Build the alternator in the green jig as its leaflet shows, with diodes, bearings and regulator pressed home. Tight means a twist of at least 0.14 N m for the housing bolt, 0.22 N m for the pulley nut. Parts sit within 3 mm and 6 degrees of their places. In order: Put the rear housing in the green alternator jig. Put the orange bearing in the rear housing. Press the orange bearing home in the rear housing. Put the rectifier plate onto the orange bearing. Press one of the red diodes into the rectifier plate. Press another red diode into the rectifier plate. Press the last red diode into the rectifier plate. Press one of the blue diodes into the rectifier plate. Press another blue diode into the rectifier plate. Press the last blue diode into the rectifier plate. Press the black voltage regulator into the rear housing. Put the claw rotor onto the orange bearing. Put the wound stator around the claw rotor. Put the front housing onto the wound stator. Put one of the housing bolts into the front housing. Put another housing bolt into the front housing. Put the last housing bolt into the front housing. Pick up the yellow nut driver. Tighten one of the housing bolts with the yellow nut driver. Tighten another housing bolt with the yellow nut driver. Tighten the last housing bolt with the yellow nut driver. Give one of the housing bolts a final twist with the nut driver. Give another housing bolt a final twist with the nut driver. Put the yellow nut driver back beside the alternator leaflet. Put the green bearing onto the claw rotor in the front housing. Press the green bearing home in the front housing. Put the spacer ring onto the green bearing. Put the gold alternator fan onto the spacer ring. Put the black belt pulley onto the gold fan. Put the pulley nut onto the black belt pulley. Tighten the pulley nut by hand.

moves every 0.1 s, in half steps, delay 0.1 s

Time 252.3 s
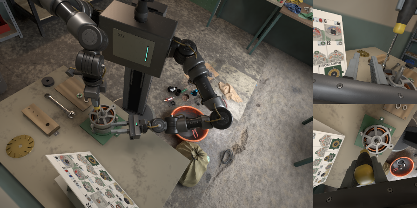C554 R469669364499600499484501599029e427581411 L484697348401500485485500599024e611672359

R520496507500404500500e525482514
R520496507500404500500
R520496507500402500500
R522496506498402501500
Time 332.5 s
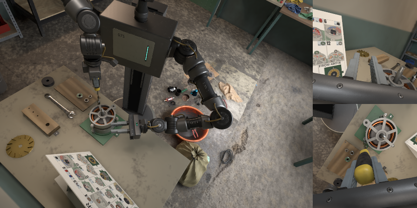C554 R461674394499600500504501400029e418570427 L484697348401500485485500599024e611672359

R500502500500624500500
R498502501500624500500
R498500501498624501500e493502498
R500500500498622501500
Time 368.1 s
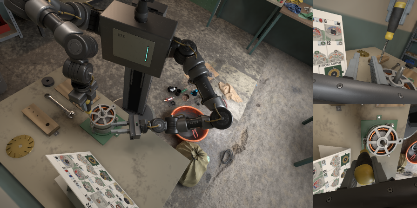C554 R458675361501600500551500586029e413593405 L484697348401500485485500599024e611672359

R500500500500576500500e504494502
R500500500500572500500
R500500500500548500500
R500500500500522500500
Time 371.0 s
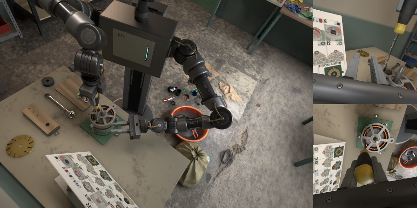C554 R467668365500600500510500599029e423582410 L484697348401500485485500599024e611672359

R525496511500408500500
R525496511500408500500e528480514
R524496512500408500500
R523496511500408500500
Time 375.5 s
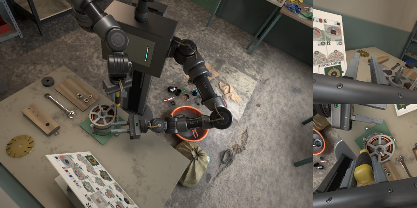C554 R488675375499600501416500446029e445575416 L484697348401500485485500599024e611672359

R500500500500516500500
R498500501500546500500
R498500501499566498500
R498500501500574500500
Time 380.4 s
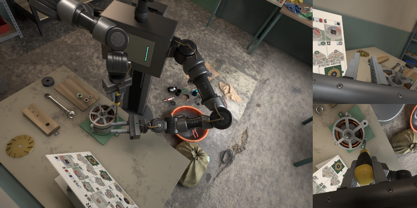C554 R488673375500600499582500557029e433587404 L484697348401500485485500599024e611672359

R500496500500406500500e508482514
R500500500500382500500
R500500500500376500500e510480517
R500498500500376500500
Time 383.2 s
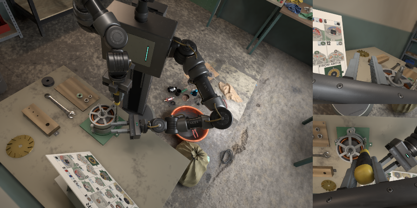C554 R488674375500600499593500464029e447572419 L484697348401500485485500599024e611672359

R500508500
hold
R500502503
R500500503
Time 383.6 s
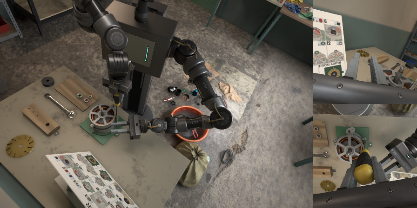C554 R488675375500600499593500464029e447572419 L484697348401500485485500599024e611672359

hold
R500498503503500500500
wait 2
R498500501503532500500
R500502500503564500500
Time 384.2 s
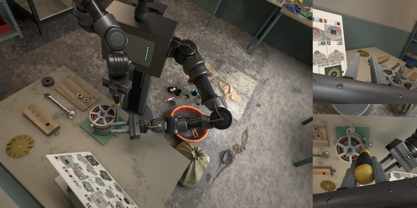C554 R488675375500600498592500462029e447573418 L484697348401500485485500599024e611672359

R500502500503578500500
R498500501502578499500
R498500501502580499500
R498500501502576499500e490506490
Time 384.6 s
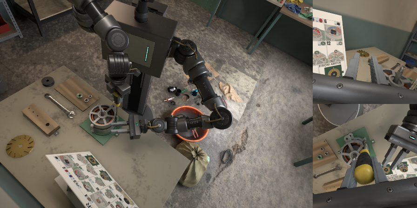C554 R488675375499600499559500419029e444575415 L484697348401500485485500599024e611672359

R500500503500550500500
hold
hold
hold
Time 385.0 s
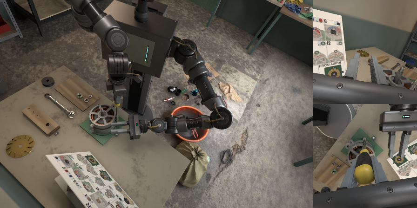C554 R488675375499600499533499406029e444575415 L484697348401500485485500599024e611672359

hold
R500500500502522499500
R500498500502548499500
R500500500500566500500
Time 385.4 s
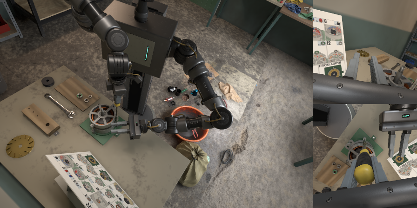C554 R488675375499600500523500403029e443576414 L484697348401500485485500599024e611672359

R500500500500576500500
R500500500500578500500
R500500500500574500500
R498500501500548500500
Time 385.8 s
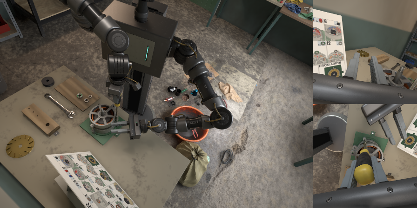C554 R488675375499600500471500404029e441579411 L484697348401500485485500599024e611672359

R498498501500520500500
hold
hold
R501498502500522500500
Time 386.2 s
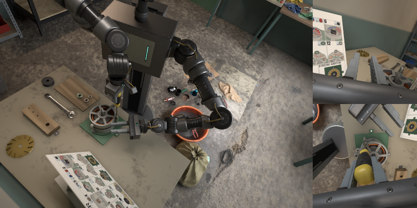C554 R488675375499600501456500410029e440579411 L484697348401500485485500599024e611672359

R501498502500546500500
R500500500500566500500e495508494
R500500500500574500500
R500500500500578500500
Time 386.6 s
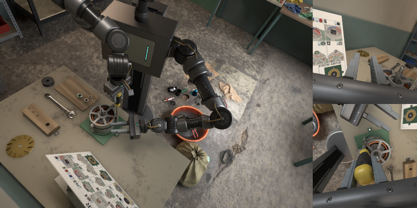C554 R488675375499600501428500430029e439581409 L484697348401500485485500599024e611672359

R500500500500574500500
R500500500500548500500
R498500501498520501500
hold
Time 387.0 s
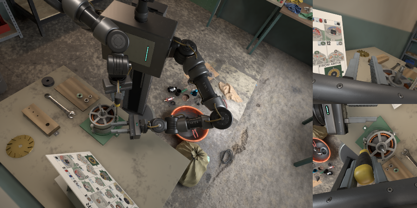C554 R488675375500600501406500466029e437583407 L484697348401500485485500599024e611672359

hold
hold
hold
R499500498500522500500
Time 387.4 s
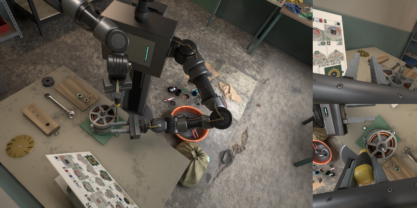C554 R488675375500600501406500467029e437583407 L484697348401500485485500599024e611672359

R500500500500548500500
R500500500498566501500
R500500500498576501500e495508494
R499500498500580500500
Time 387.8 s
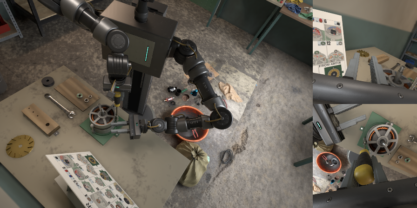C554 R488675375500600501400500509029e436585406 L484697348401500485485500599024e611672359

R499500498500574500500
R500500500498548501500
hold
hold
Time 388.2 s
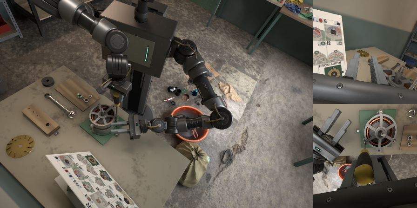C554 R488675375501600501410500543029e434587404 L484696348401500485485500599024e611672359

hold
R499498498500522500500
R499498498500548500500
R497500500498566501500
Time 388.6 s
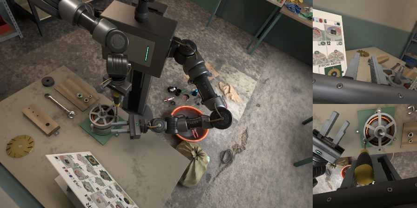C554 R488675375501600501421500562029e434588403 L484697348401500485485500599024e611672359

R498500501498574501500e496506495
R498500501498580501500
R499500498498576501500
R499500498501548502500
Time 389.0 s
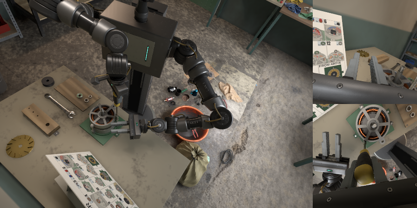C554 R488675375501600500459500591029e432590402 L484696348401500485485500599024e611672359

R499500498501518502500
hold
hold
R498500501498522501500
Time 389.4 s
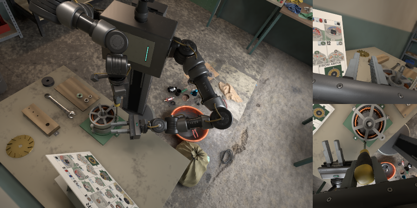C554 R488675375501600501467500594029e432590401 L484697348401500485485500599024e611672359

R498500501498548501500
R497500500501566502500
R499500498501576502500e501508494
R498500501500580503500e505492504
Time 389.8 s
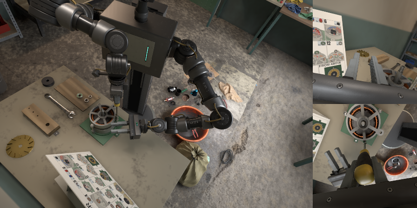C554 R488675375502600500509499600029e431592400 L484697348401500485485500599024e611672359

R498500501500574503500e508488507
R498498501500548503500
hold
hold
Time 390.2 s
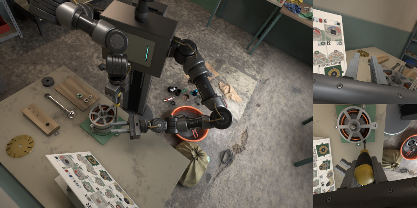C554 R488675375501600500543500590029e432591401 L484697348401500485485500599024e611672359

hold
hold
R498500501498524501500
R498500501500548500500
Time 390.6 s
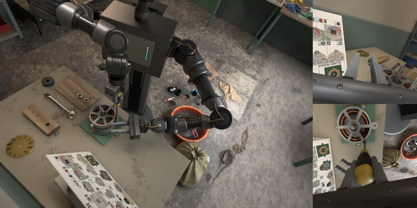C554 R488675375501600499548500588029e432592400 L484696348401500485485500599024e611672359

R497500500501566502500e502506496
R497500500501574502500e508492507
R498500501501578502500
R500500503500576503500e504498499
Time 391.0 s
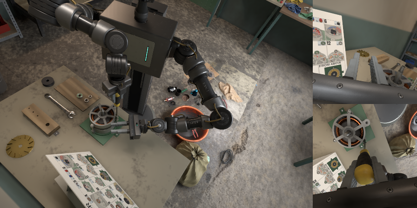C554 R488675374501600499585499553029e431592401 L484697348401500485485500599024e611672359

R498500501501550502500
hold
R498500501
hold
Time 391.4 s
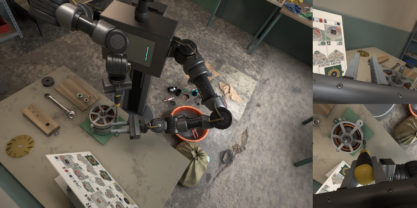C554 R488675374501600499594499534029e431592400 L484697348401500485485500599024e611672359

hold
R500500503501496502500
R498500501501492502500
hold
hold
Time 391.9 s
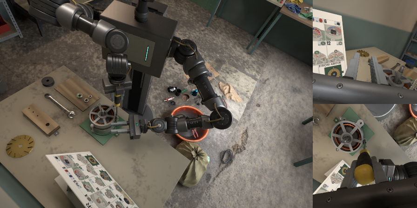C554 R488675374501600499593500537029e431592400 L484697348401500485485500599024e611672359

hold
R500494503501496502500
R500488503501492502500
R500486503
R500488500500490500500
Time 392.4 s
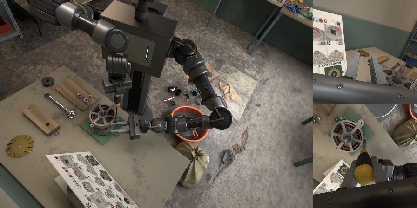C554 R488674375500600500592500540029e432591401 L484697348401500485485500599024e611672359

R500492500500450500500
R500496500500406500500e505482514
R500500500500382500500
R501498502500376500500e509478518
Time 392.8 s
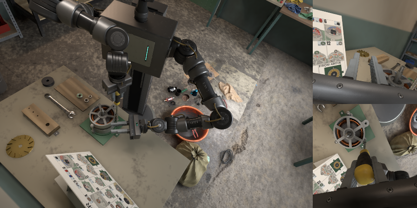C554 R488673375500600500565500576029e433588403 L484697348401500485485500599024e611672359

R501498502500376500500
R500498500499378498500
R500500500499378498500e510478517
R498500501500376500500
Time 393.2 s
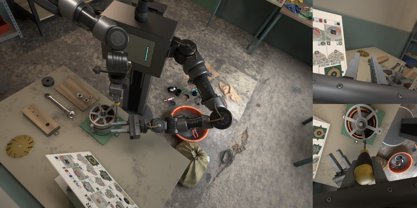C554 R488673375501600500483500599029e435584406 L484696348401500485485500599024e611672359

R498498501498376501500
R501498502500378500500e517480520
R501498502500378500500
R498500501500376500500
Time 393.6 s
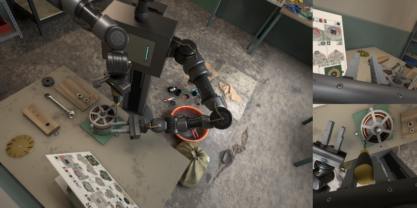C554 R488673375500600501408500540029e438580410 L484697348401500485485500599024e611672359

R498498501500376500500
R498498501500378500500e521480522
R500498500500378500500
R500500500500376500500
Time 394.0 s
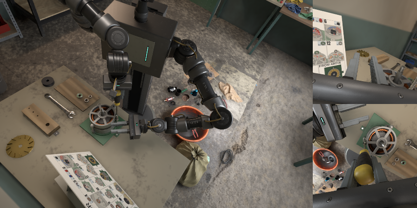C554 R488673375499600501407500464029e442576414 L484697348401500485485500599024e611672359

R500500500500378500500e520484520
R497498500500376500500
R500498500500376500500e511490512
R500498500500376500500
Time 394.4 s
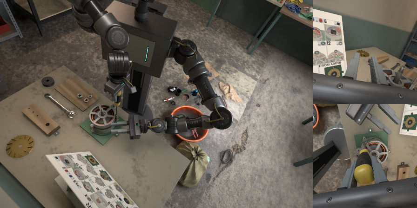C554 R488673375499600500470500405029e446573418 L484697348401500485485500599024e611672359

R500500500502378499500e497500500
R497500500502376499500
R500500500500378500500e496500498
R500498500500386500500
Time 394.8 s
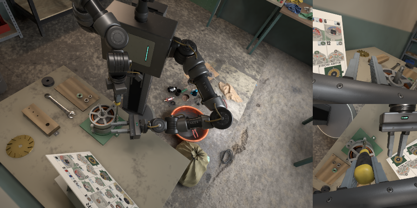C554 R488673375499600499563500422029e446573418 L484697348401500485485500599024e611672359

R501500502500426500500
R500502500500470500500
R498506501
R500506500
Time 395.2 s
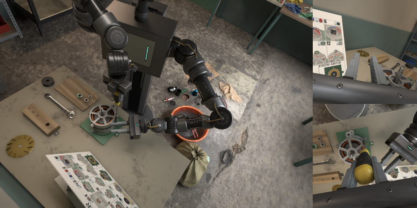C554 R488673375500600499585500448029e446572418 L484697348401500485485500599024e611672359

R500508500
R500506500
R498504501
hold
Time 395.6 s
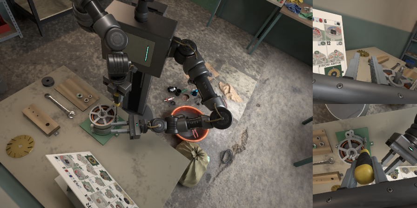C554 R488675375500600499585500447029e447573418 L484697348401500485485500599024e611672359

hold
hold
R500500500501532502500
R500502500501564502500
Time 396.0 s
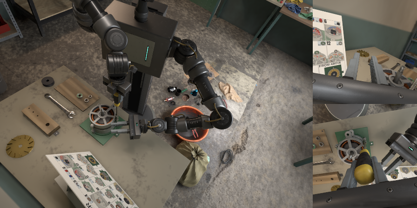C554 R488675375500600499584500446029e446573417 L484697348401500485485500599024e611672359

R498502501501578502500
R498502501500580500500
R498502501500582500500
R498502501500578500500
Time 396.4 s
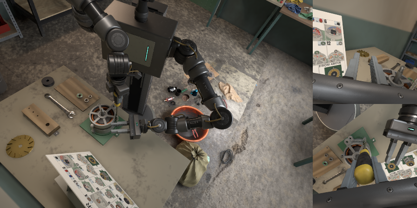C554 R488675375499600500544500410029e444576414 L484697348401500485485500599024e611672359

R498502501500552500500
R498502501500522500500
R498502501500508500500
hold
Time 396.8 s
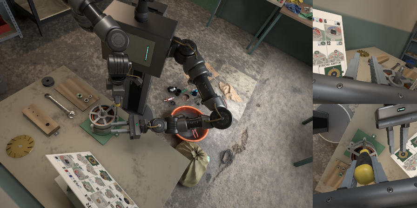C554 R488675375499600500518500402029e442577413 L484697348401500485485500599024e611672359

hold
R500502500500498500500
R500500500500494500500
R500490500500494500500
R500478500
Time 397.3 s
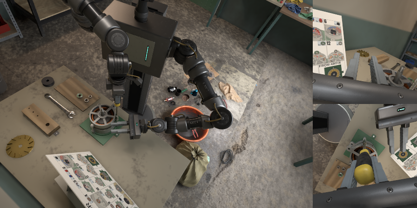C554 R488675375499600500520500402029e442576414 L484697348401500485485500599024e611672359

R499460498500502500500
R496454495500510500500
R488466484500528500500
R480484473500546500500e493504498
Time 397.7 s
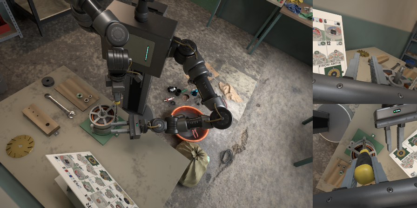C554 R487667373499600500511500401029e442574417 L484696348401500485485500599024e611672359

R472498458500564500500e491514484
R467504448500580500500e487522475
R463506446500590500500e485528469
R463506446500592500500e485530469
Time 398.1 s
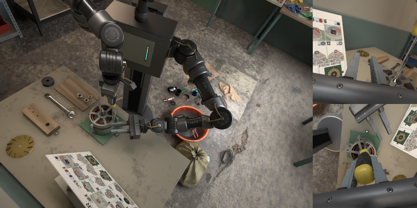C554 R482667365499600501466500406029e439578412 L484696348401500485485500599024e611672359

R461506444498592501500e488530469
R463506446498590501500e493532470
R467508448498586501500e494532472
R470510452500578500500e497532472 L498500501
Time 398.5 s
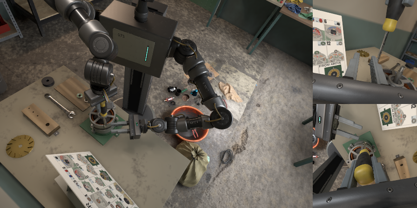C554 R474669354500600501416500446029e437585406 L484697348401500485485500599024e611672359

R476518463500560500500 L489498498
R482526476498542501500 L478500497
R489536485498524501500 L470500497
R494540495 L468500496
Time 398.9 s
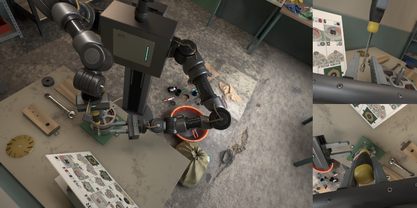C554 R469673346500600501401500483029e436591401 L481697348401500485485500599024e607673358

R498534501 L462500496
R501522502 L455498493
L454498494
L456500495
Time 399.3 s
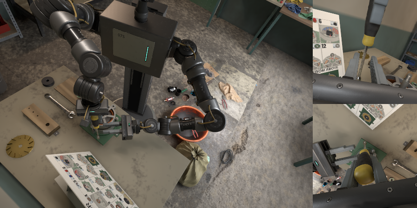C554 R469679346500600501401500485029e435594399 L473696346401500485485500599024e599675355

L468500496e466498488
L480498497500500500476
L492498499
hold
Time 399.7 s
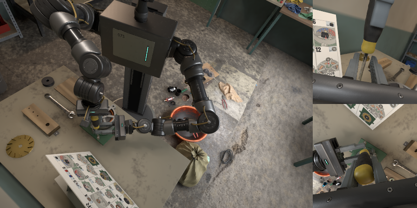C554 R469679346500600501401500485029e435593399 L467696345401500485485500599024e594674353

hold
hold
R498500501
hold
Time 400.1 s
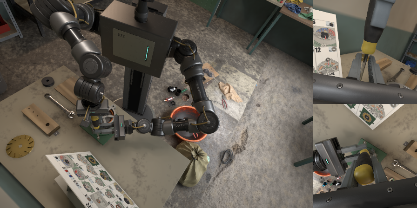C554 R469679346500600500401500485029e435593399 L467696346401500485485500599007e594674353

L500500500
hold
hold
R500500500500500500517 L503504498508500497500
R500498500 L507508492517498493500
